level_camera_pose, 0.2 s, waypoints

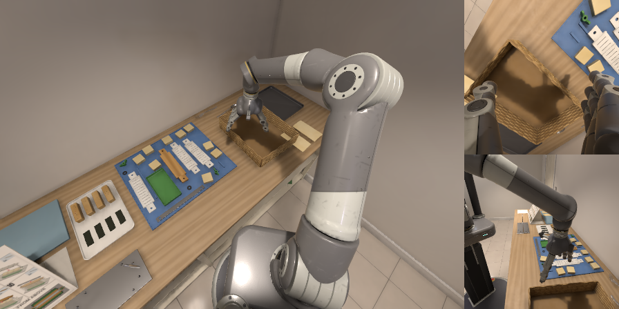R 75 639 617, 0 100 0, -98 0 17, 152, tips 0 -92 176, 30 90 178, 0 90 178, -30 90 178. Base. Head 10 55. Camera 873, 0 82 57, 100 0 0
R519660404500600500402500517152t500500500i500500500m500500500r500500500 B500500500 E500500

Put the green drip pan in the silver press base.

B508500500
